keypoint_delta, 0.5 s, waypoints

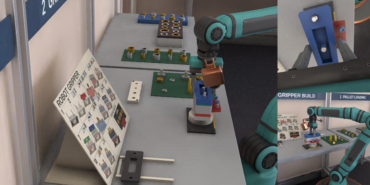R 251 674 1432, 0 100 0, 100 0 -7, 64. Camera 798, 1 43 90, 100 -3 0

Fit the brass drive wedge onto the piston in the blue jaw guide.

R510430540531500498469500502
